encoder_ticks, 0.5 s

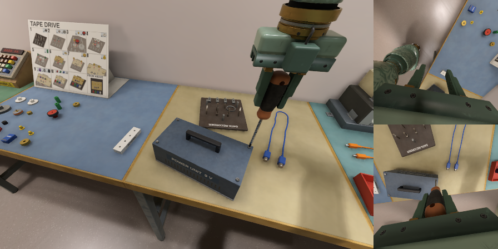R joints 140 38 -101 104 -99 116 36, 468 -164 1072, 1 1 -100, -17 -99 -1, 32. L joints 148 64 -101 101 -127 152 -113, 439 362 1123, -1 -1 -100, 100 0 -1, 50. Torso joints 215. Base. Head 0 43. Camera 204 0 1253, 73 0 -68, 0 -100 0
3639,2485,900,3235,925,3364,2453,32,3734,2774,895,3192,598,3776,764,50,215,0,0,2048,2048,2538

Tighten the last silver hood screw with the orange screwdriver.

3605,2490,938,3237,885,3397,3164,0,3733,2773,895,3191,598,3775,764,50,215,0,0,2048,2048,2538
